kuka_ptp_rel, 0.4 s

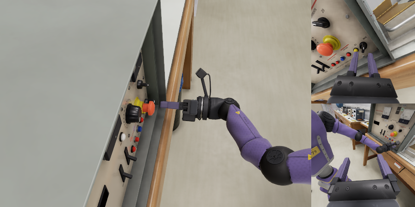R joints 60 35 -25 87 -47 88 -65, 359 -66 1134, -27 95 -12, 94 29 19, 68. L joints 58 37 -62 64 -32 -68 -125, 552 351 974, 70 71 0, 51 -49 -71, 23. Torso joints 355. Camera 101 650 1563, 59 -35 -73, -57 -82 -7

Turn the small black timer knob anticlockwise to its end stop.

R: PTP_REL {A1 -0.05, A2 0.05, A3 0.03, A4 0.14, A5 0.02, A6 -0.05, A7 0.05}
L: PTP_REL {A1 4.79, A2 -4.79, A3 -0.68, A4 -16.93, A5 -2.27, A6 10.81, A7 4.46}
L: GRIP(19.8)
